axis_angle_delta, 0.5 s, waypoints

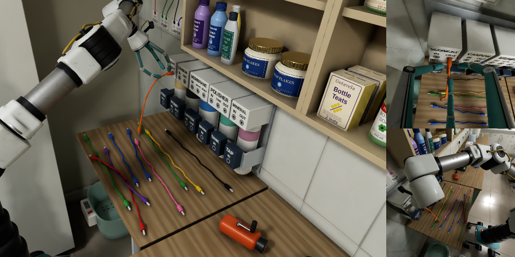R 731 134 288, 59 -16 -79, -40 -91 -12, 43, tips 0 -28 200, 24 14 200, -24 14 200. Base. Camera 126 -899 780, 51 67 -54, 82 -57 8

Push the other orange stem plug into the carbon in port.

position: -7.9 -1.3 -2.2; rotation: 0.64 0.25 -0.73 21.4; gripper: 4.1; thumb: 0.0 0.2 0.0; index: -0.1 -0.1 0.0; middle: 0.2 0.0 0.0
